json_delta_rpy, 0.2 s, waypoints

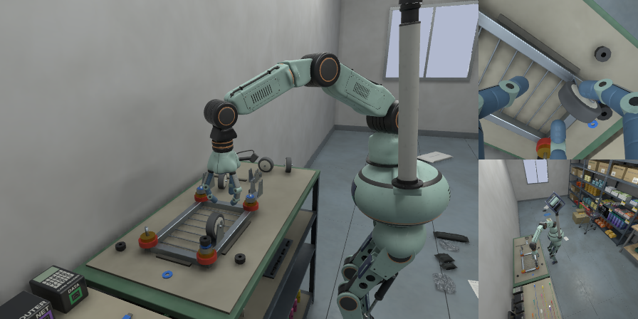R 413 503 177, 0 -1 -100, -6 100 -1, 57, tips 0 -43 147, 29 16 147, -29 16 147. Base. Camera 18 1272 607, 39 -86 -34, -92 -40 -4

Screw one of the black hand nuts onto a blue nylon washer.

{"arm": {"position": {"x": -35.1, "y": 34.9, "z": -8.8}, "rotation": {"roll": 0.2, "pitch": 0.5, "yaw": 12.2}, "grip": 0.34, "thumb": {"thumb_x": 0.0, "thumb_y": 7.0, "thumb_z": 0.0}, "index": {"index_x": -2.3, "index_y": -1.4, "index_z": 0.0}, "middle": {"middle_x": 2.8, "middle_y": -1.3, "middle_z": 0.0}}, "base": {"forward": 0.0, "left": -0.1, "turn_left": 0.0}}
